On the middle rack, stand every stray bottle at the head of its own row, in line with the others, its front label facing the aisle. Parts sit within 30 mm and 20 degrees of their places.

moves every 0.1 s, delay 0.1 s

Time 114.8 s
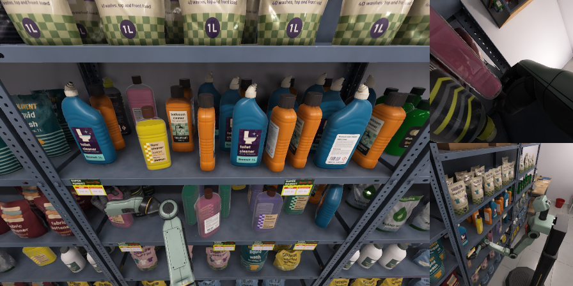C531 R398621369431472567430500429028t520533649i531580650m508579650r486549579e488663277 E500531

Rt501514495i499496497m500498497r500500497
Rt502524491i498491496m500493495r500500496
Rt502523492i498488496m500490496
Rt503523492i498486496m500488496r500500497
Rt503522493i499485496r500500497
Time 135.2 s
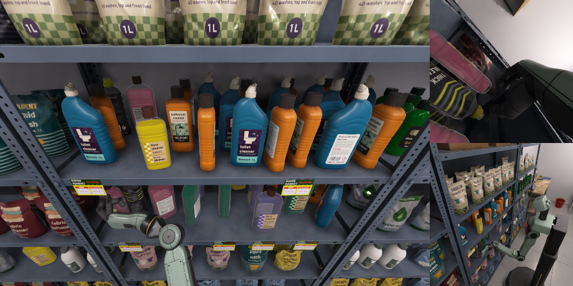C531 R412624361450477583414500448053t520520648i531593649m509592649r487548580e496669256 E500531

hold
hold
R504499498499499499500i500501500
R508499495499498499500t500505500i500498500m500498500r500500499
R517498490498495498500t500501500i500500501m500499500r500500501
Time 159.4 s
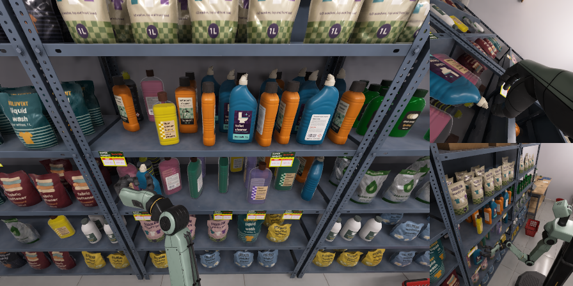C531 R427612374471496596404500471053t519520649i531592650m508592650r487548579e493666267 E500531

R523456497500498500500
R523455497500498500500
R523455496500497500500
R522455496500497500500
R522455496500498500500
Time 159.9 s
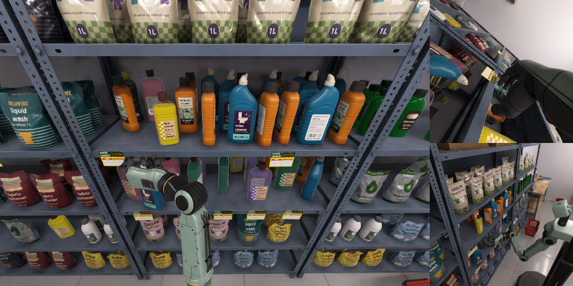C531 R440588372466496594406500466053t519520649i531592650m508592650r487548579e495659286 E500531

R523455497500498500500
R523455499500498500500
R522455503500498500500
R520456507500498501500
R518458514500498501500
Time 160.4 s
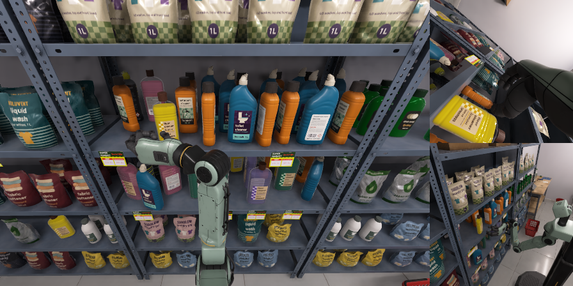C531 R452563371462496592408500462053t519520649i531592650m508592650r487548579e502643310 E500531

R515461519
R510469521
R506478520
R502488514501500500500
R501495508
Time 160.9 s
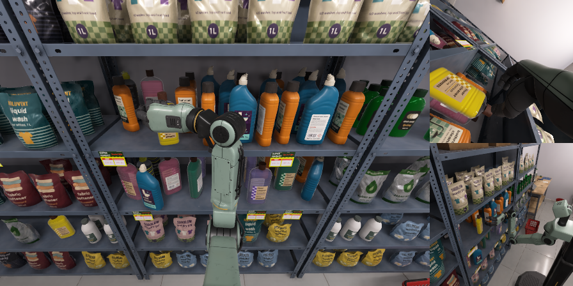C531 R459544381460497592408500460053t519520649i531592650m508592650r487548579e509625324 E500531

R500498504
hold
R500500500500500500500
hold
hold
R500500502
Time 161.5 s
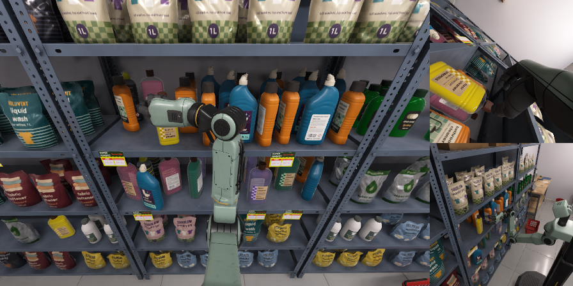C531 R460542383460496591408500460053t519520649i531592650m508592650r487548579e509623325 E500531

R499500505
R497499512
R496499519
R495499524
R495498526500501500500t500503500i500498500m500498500
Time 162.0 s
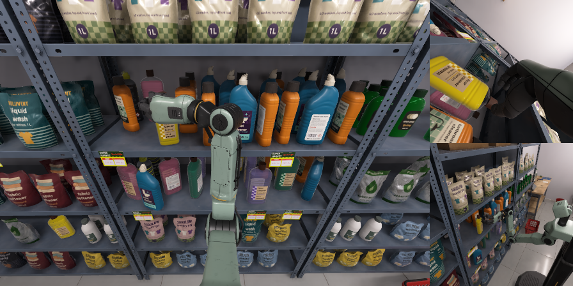C531 R458542390460496591408500460053t519520649i531592650m508592650r487548579e508622326 E500531

R495498524t500507500i500495500m500495500
R496499519t500510500i500492500m500492500
R498499513t500511500i500490500m500490500
R499499507t500511500i500489500m500489500
Rt500504500i500489500m500490500
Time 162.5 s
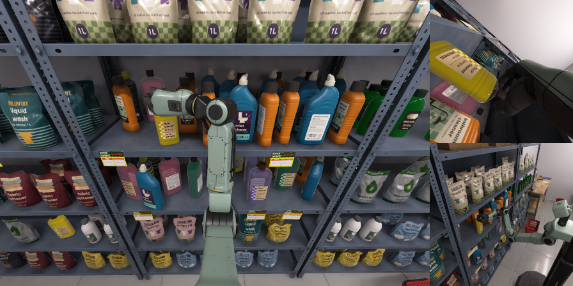C531 R456541401460496592408500460032t519531649i531583650m508582650r487548579e506618329 E500531

Rt500499500i500495500m500499500
R500500500t501507498i499498499m500498499
Rt502520494i499495498m500495497r500500497
Rt503530490i498489496m499488495r500500496
Rt503530490i498487496m499487495
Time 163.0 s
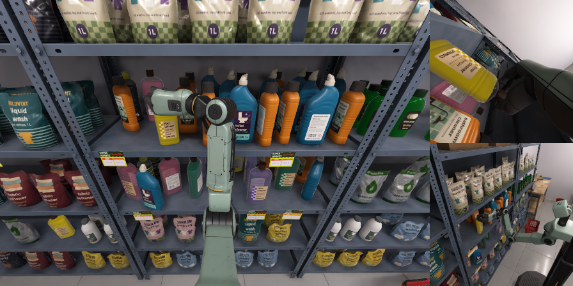C531 R456541401461496592408500461026t520534648i531579650m508579650r487548578e506618329 E500531

Rt502522494i499490497m499489496r500500497
R500496500t502519494i499491497m500490496r500500497
R500493499r500500497
R501491497t501521493r500501497
R501492495t500524492i499489497m499489496r500501497
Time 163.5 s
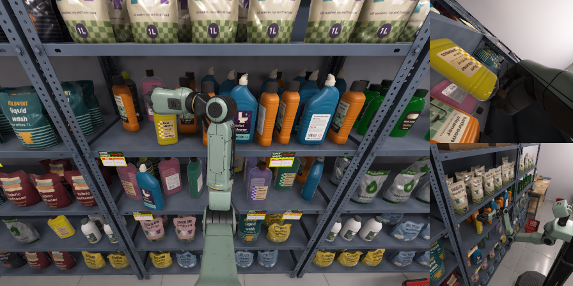C531 R456540401461497592408500461025t521535648i531579650m509578649r487549573e506617329 E500531

R500493492t500526491i499487496m499488495r500501497
R500495489t500527491i498486496m499487495r500501497
R500497486
R500498483r500501498
R500498479
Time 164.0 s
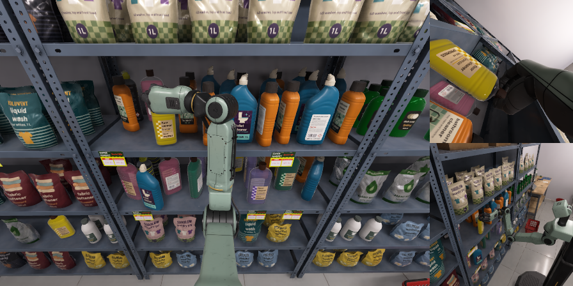C531 R456538395461496592408500461024t521535648i530579649m509578649r487550568e506617329 E500531

R501499476
R501499474
R500499474
R500500475
R501500476
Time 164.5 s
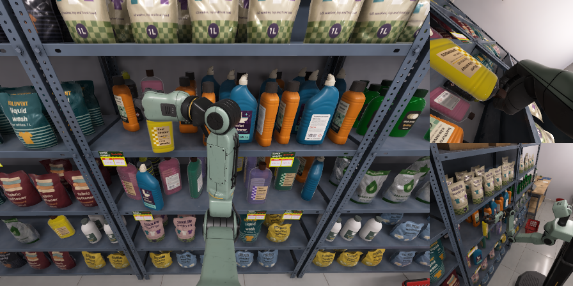C531 R456538382461496592408500461024t521535648i530579649m509578649r487551567e507620328 E500531

R501501477
R501502479
R501504481t499527490r500501500
R500505483
R501506486
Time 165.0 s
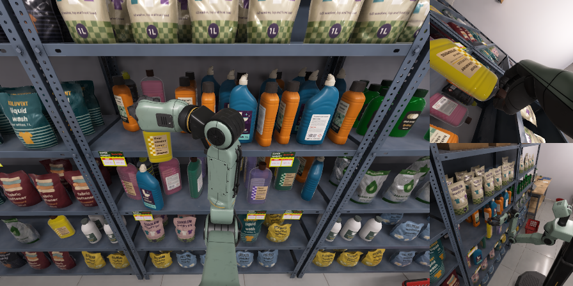C531 R457540370461496592408500461024t520535648i530579649m509578649r487551567e507622326 E500531

R501508488
R501511490
R501512492
R502514493500499500500
R502516495
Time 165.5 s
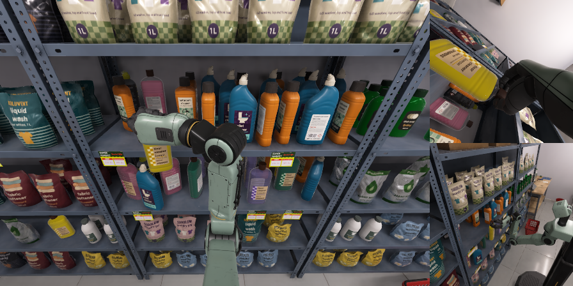C531 R457546364461496592408500461024t520535648i530579649m509579649r487552567e508628322 E500531

R502519497
R502521498
R502522499
R502523500
R502525501
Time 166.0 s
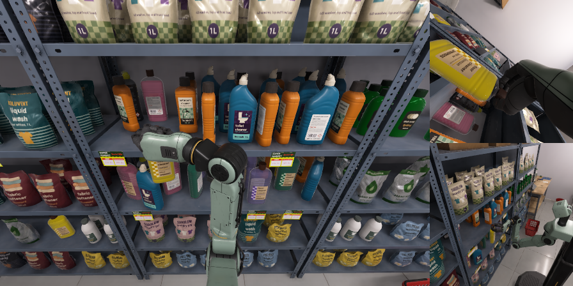C531 R458558363460496592408500460024t520535648i530579649m509579649r487552567e509639313 E500531

R502525501500501500500
R501525502
R501525503
R501525503500501500500
R501525503
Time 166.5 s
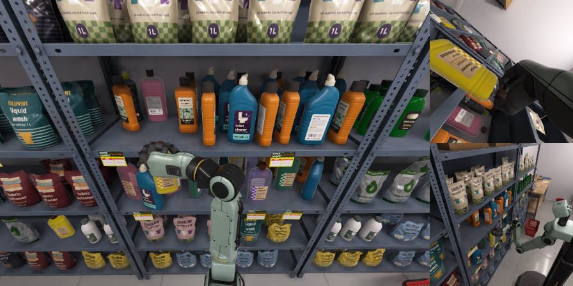C531 R459573365461496592408500461024t520535648i530579649m509579649r487552567e508651299 E500531

R501525503500502500500
R501525504
R500524504500502500500
R500525505t499527491i499487496
R500525505500502500500
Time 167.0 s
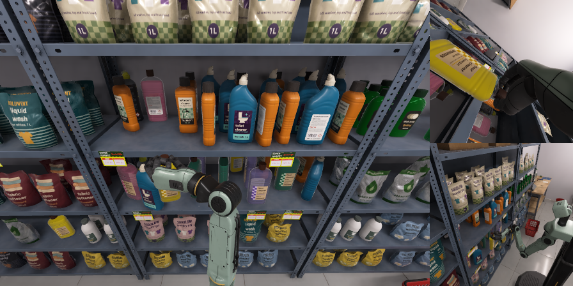C531 R460588367464496593407500464024t520535648i530579649m509579649r487552567e506660285 E500531

R500524506500502500500
R500524506499502500500
R499524506499503500500
R499524506500503500500
R499524507500503500500
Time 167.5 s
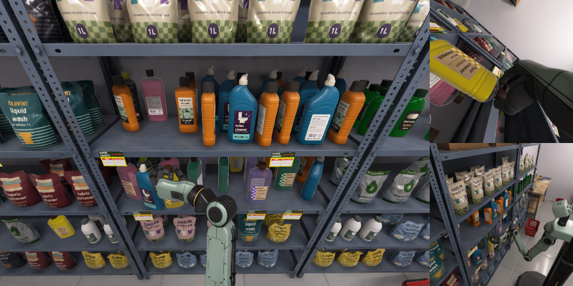C531 R459602371468497595405500468024t519535648i531578649m509579649r487552567e504665273 E500531

R500524508500503500500
R499523509500503500500
R498522509500503500500
R498521509500503499500
R498519510500503499500
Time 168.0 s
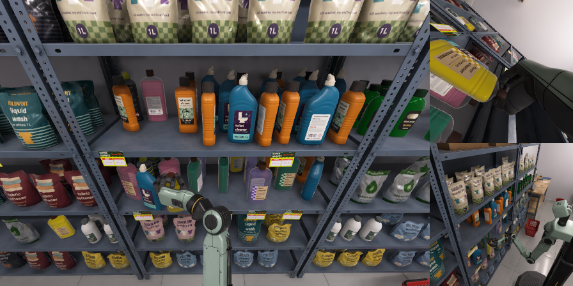C531 R459616376474496596403500474024t519535648i531578649m509579649r487552567e503668264 E500531

R498517511500503500500
R497515512500503500500
R497513513500503500500
R497510514500502500500
R496507514500502500500
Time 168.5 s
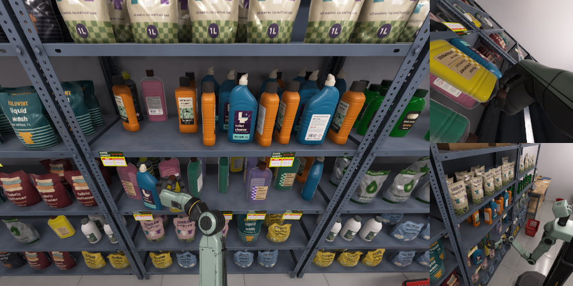C531 R458625383479496598402500479024t519535648i531578649m509579649r487552567e502668261 E500531

R495505516500502500500t501527491i498488497
R495503517500502500500
R495501517
R495501517500501500500
R496500516500502500500
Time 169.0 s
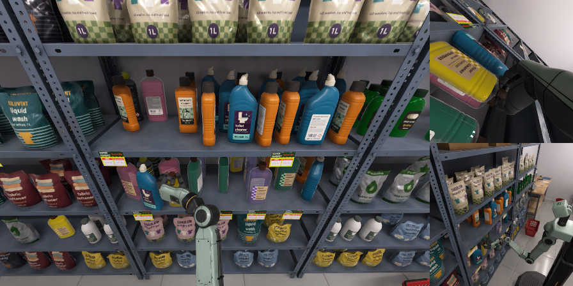C531 R455628393482496598402500482024t519535648i531578650m509579649r487552567e501667266 E500531

R496499514
R496498511500501500500
R497499509
R498501506
R499503503
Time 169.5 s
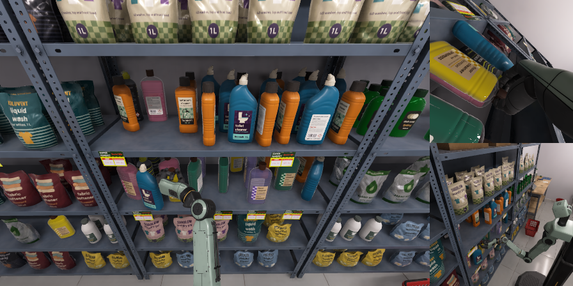C531 R453629400484496599401500484024t519535648i531578650m509579649r487552567e499665272 E500531

R500504501
R500505500
R500504499
R500504499t501520494i499490497m499490496
Rt500507498i500497499m500496499
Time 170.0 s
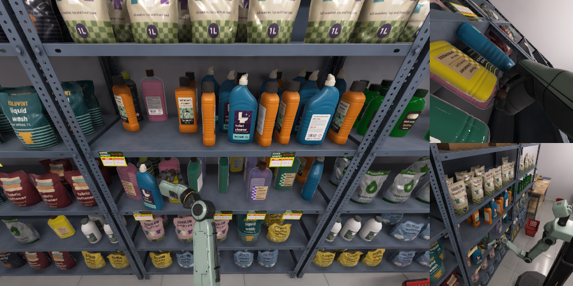C531 R453631401484496599401500484024t519535648i531578650m509579649r487552567e499665272 E500531

Rt500499500i500501500m500501500
hold
Ri500501500m500501500
Rt500500499i500501500m500501500
R500501500t500498500i500503500m500503500
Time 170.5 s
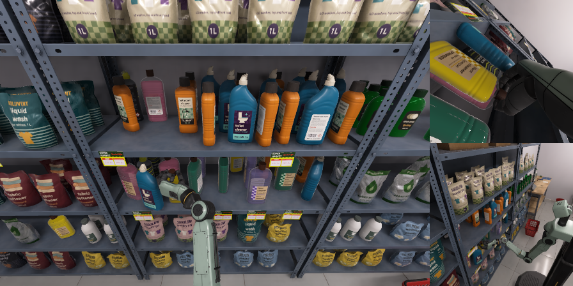C531 R453632401484496599401500484029t519532648i531580650m509580650r487552567e499665272 E500531

Rt500497500i500504500m500504500
Ri500504500m500502500
Rt500499500i500503500
Rt500498500m500501500r500499501
Rt500494500i500505500m500505500r500498506
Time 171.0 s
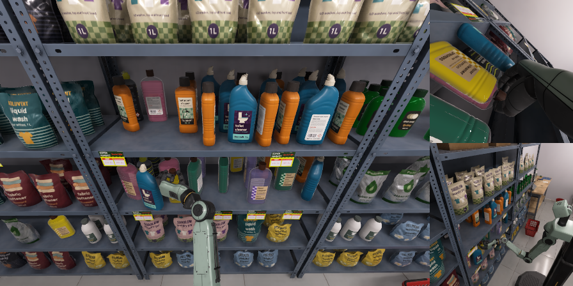C531 R453632401484496599401500484035t519530648i531585650m509583650r487552567e499665272 E500531

Rt501491500i500508500m500508500
Ri500506500m500507500r500499506
Rr500499506
Rr500499506
hold
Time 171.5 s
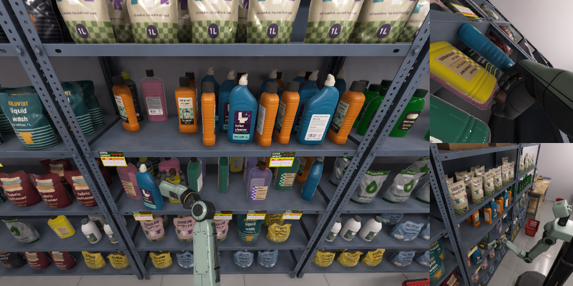C531 R453632401484496599401500484052t520521648i531592650m509592650r487549576e499665272 E500531

hold
Rr500500501
hold
hold
R500500497
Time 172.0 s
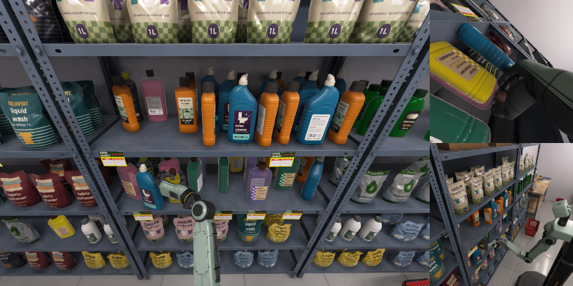C531 R453632401484496599401500484052t520520648i531592650m509592650r487549580e499665272 E500531

R500500494
R501501488
R501501481
R501500475
R500500472
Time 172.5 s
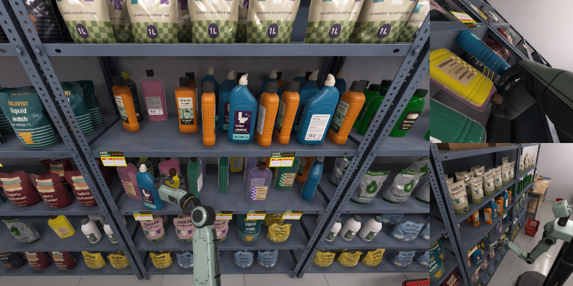C531 R453632394484496599401500484052t520520648i531592650m509592650r487549580e500667267 E500531

R500499473
R501499477
R501499485
R500500493
R500500497501501500500
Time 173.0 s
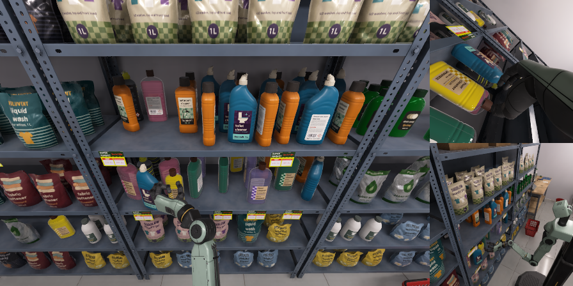C531 R453632382484496599401500484052t520520648i531592650m509592650r487549580e501669256 E500531

hold
R500500500500500500500
hold
Rt500498500i500502500m500502500
R498497499t500495500i500505500m500505500
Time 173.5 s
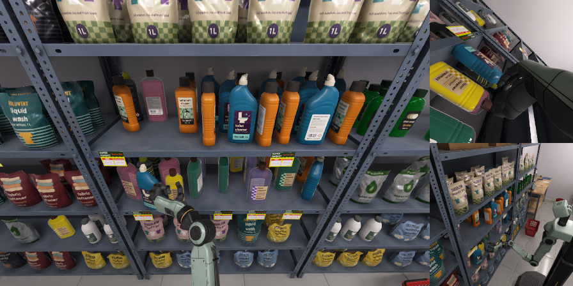C531 R453632382485496599401500485052t520520648i531592650m509592650r487549580e501670254 E500531

R496493498
R493485496
R489476494500499500500
R485467492500498500500
R482460490500498500500
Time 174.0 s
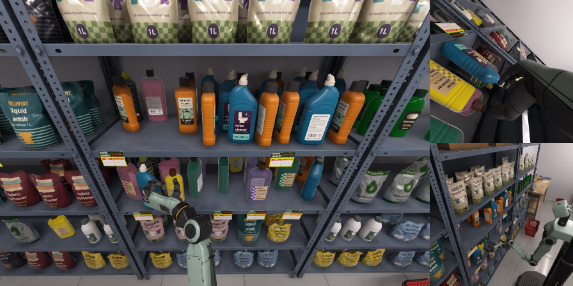C531 R449623379484496599401500484062t520516648i531597650m509597650r487549580e500669257 E500531

R480457490500498500500
R480455491500498500500
R480454493500498500500
R480454495500498501500
R479454498500498501500
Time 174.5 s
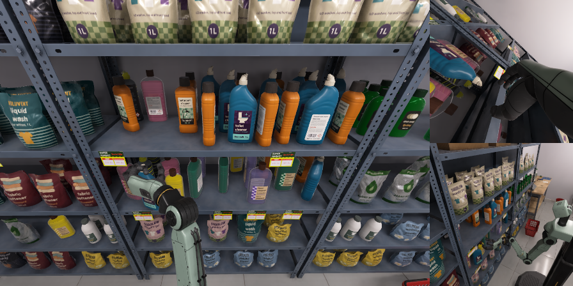C531 R438599375481496598402500481062t520516648i531597650m509597650r487549580e494665272 E500531

R479454501500498500500
R480454505
R480455509500499500500
R480456512
R481456514
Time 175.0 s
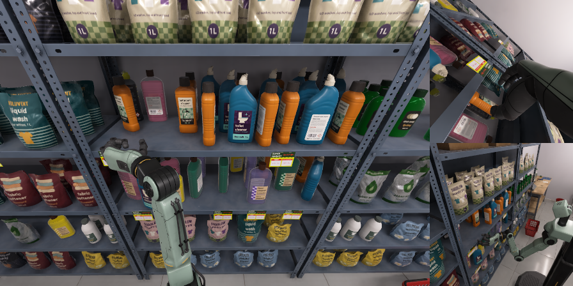C531 R426573377479496598402500479062t520516648i531597650m509597650r487549580e482652295 E500531

R481457517
R481458519
R481458521
R482459522
R482462524
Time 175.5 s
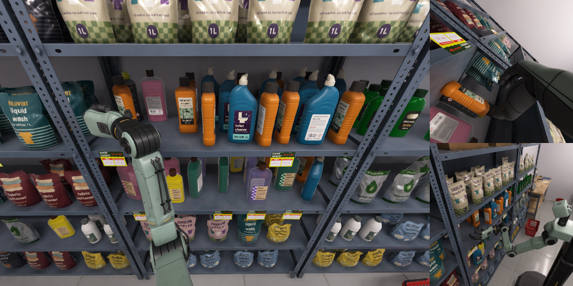C531 R416549388479496598402500479062t520516648i531597650m509597650r487549580e469630314 E500531

R483466526
R485474531501501500500
R488482536501502500500
R491491535500502500500
R495498530500502501500
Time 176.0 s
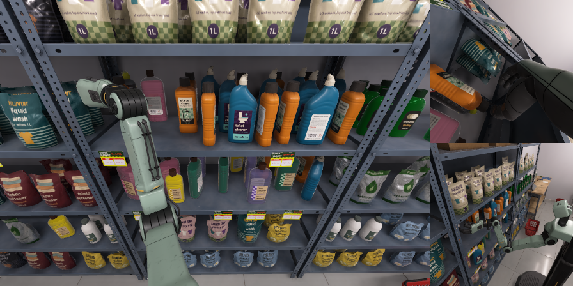C531 R407534405481497598402500481062t520516648i531597650m509597650r487549580e463611324 E500531

R497501520
R499501511501501500500
R500501505
hold
hold
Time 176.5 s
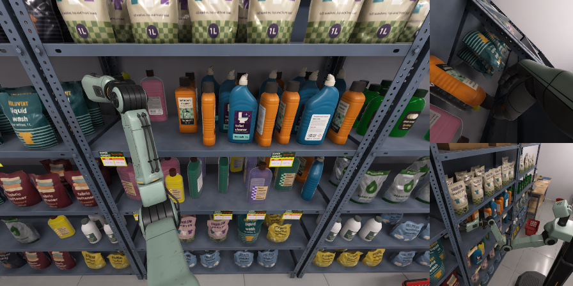C531 R406534413483496598401500483062t520516648i531597650m509597650r487549580e463607326 E500531

hold
R500501502
R499500505
R498500512
R498500519500501500500
